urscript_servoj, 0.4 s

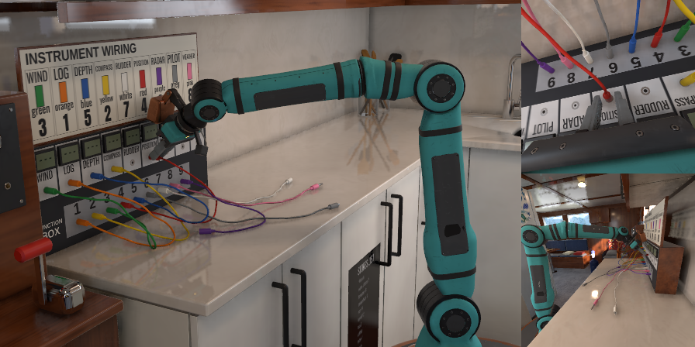R joints -27 -1 96 -35 44 47, 795 252 162, 75 -5 -66, 7 100 0, 24. Camera -210 1647 541, 44 -86 -25, -89 -45 -2
servoj([-0.4649, -0.0164, 1.6823, -0.6041, 0.7633, 0.8269])
rq_move(199)

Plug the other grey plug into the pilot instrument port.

servoj([-0.5296, -0.1057, 1.7297, -0.6626, 0.8678, 0.9288])
rq_move(193)
